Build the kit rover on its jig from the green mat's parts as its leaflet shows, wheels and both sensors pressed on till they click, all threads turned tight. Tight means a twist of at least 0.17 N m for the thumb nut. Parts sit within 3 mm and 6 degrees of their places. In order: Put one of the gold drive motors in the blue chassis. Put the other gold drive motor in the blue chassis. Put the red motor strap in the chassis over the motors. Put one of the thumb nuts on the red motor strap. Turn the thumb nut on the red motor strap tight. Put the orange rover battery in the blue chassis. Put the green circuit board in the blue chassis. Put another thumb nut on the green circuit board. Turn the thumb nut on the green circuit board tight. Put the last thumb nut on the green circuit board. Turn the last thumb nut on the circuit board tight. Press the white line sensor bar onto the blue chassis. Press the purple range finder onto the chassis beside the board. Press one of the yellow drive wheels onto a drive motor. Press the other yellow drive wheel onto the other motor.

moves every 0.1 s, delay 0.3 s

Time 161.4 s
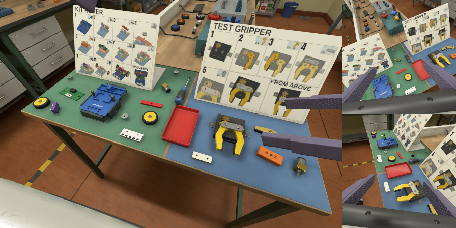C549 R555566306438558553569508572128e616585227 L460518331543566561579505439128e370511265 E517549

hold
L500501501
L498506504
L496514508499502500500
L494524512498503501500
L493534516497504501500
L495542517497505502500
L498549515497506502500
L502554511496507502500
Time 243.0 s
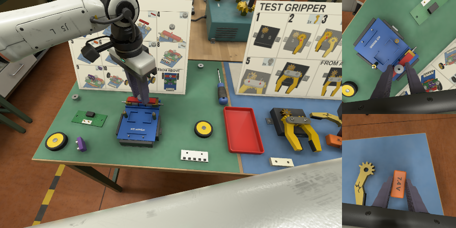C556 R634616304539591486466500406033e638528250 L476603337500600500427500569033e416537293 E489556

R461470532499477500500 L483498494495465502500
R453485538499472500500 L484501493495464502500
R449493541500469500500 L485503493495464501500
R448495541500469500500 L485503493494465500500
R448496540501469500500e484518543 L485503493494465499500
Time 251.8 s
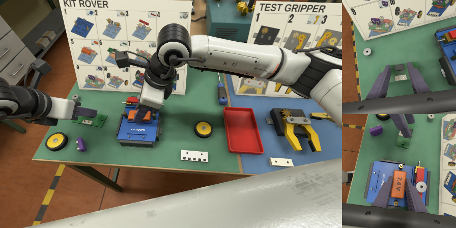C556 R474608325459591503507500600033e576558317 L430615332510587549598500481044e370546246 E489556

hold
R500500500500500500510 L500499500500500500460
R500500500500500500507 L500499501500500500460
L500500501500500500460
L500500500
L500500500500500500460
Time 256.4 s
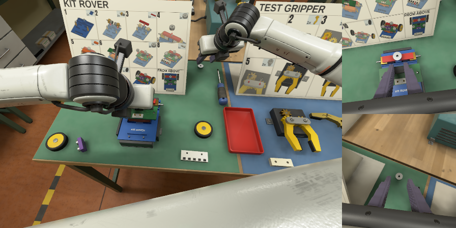C556 R534605389489582556598500519043e602557306 L476601329503587550600500493025e399544284 E489556

L500500500
hold
R500502501
R499509507
R498518513
R498523515
R497523516501500500500
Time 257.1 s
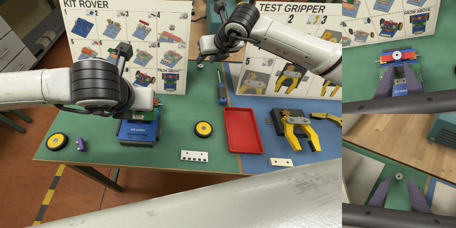C556 R535605389489582556598500519043e602557306 L476603329503587550600500493025e399545284 E489556

R498519514
R498514510
R499508505
hold
hold
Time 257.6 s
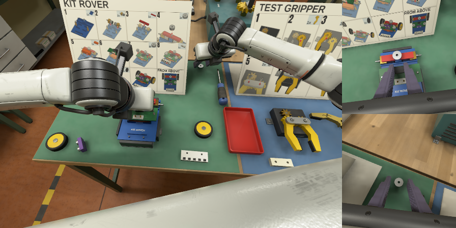C556 R533616397489582556598500519043e596561308 L476603329503587550600500493025e399545284 E489556

R500499499500500500460 L500500500500500500511
R500500500500500500460
R501500500500500500460
hold
R500500500
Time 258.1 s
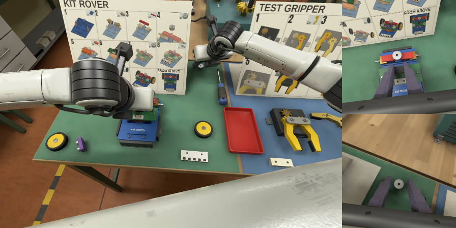C556 R533618398489582556598500519043e595562308 L476603329503587550600500493025e399545284 E489556

R500500500500500500460
hold
hold
hold
hold
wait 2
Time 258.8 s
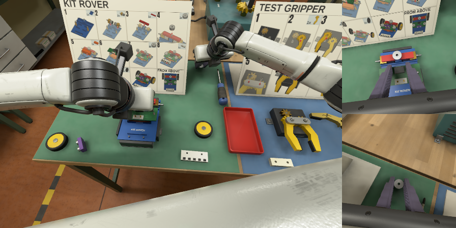C556 R533618398489582556598500519024e595562308 L476603329503587550600500493036e399545284 E489556

R500495485e510495497 L495488502499498500507
R500489468 L487477505497495500500
R498484453500499500500 L469484510493490500500
R494482444499497500500 L451497516489484499500
R485481442499493500500 L443505519487481498500
R477480443499489500500 L442508518487481498500
R468480446499484499500 L443508518488481498500
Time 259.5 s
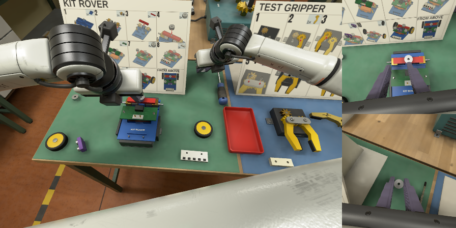C556 R532613382488581557598500520024e602560305 L466596333498590543600500505043e396541283 E489556

R460480450499481499500 L443508519488480497500
R453481453499479500500e488495511 L444508519488480495500
R450482455499477500500e484496514 L446507519489481495500
R450481455500476500500e478497516 L451506518491483495500
R451482455500477501500e475497517 L458505515493485495500
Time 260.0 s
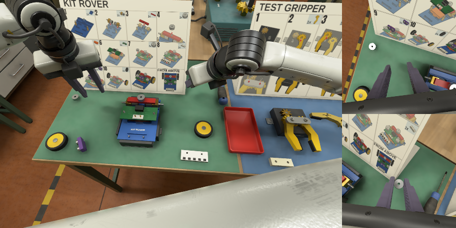C556 R516602353474582552589499545024e607558302 L434600343493598517591500541043e389541276 E489556

R455487459499479501500 L469503511495489497500
R462493464499481500500 L481502508497493498500
R476504477500488500500 L491501505
R489512490500495501500
R497510497
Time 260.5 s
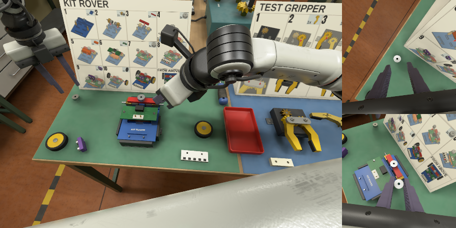C556 R490593329455582536563500578024e594556311 L412603351500600500576500564043e391541278 E489556

hold
hold
hold
hold
R501504501500499499500
R501509501
